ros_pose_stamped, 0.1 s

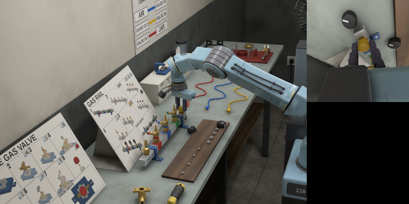R -208 -616 73, 0 -1 -100, 31 95 -1, 25. Base. Camera 1588 69 925, -84 -38 -39, -39 92 -5
pose: {position: {x: -0.2077, y: -0.6165, z: 0.0730}, orientation: {x: -0.156, y: -0.988, z: 0.003, w: 0.001}}
gripper: {position: 0.0246}
base: {forward: 0.0000, left: 0.0000, turn_left: 0.000}

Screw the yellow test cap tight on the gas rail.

pose: {position: {x: -0.2117, y: -0.6119, z: 0.0730}, orientation: {x: -0.395, y: -0.919, z: 0.006, w: -0.001}}
gripper: {position: 0.0000}
base: {forward: -0.0001, left: 0.0000, turn_left: 0.000}
